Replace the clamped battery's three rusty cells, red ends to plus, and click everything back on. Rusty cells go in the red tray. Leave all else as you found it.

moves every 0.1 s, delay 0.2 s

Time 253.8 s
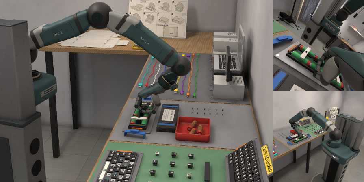C521 R507671626491599492403494523000t518540604i520552606m506543574e465576636

hold
hold
R500510500t499482504i497519503
R500501500i496523503
R500484500t499477505i496526503
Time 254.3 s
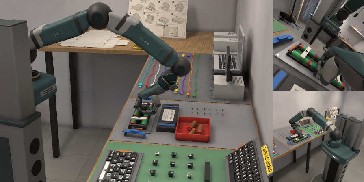C521 R507671626492599491403494523000t518540603i520553605m506543574e465576636

R500465501499501500500t499487502i497511500
R499460503494505497500t500498500i499500500
R498469505489511494500t500504499i501494500
R498481507483519490500t500505500i501494500
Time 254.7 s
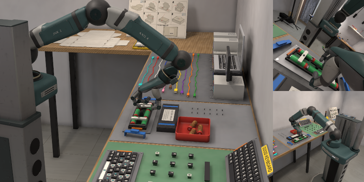C521 R507662626492599490403494524026t517519607i516577608m506543574e463572636

R498489509479526486500
R498493510477532483500t500502500i500498500
R498494510479535482500
R499494509482537482500
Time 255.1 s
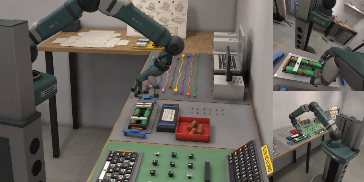C521 R507655629502593463419523554018t517524607i517570608m506543574e454557640

R499494508485538482500
R500495507488540482500
R500495506491541481500
R500496506494542481500
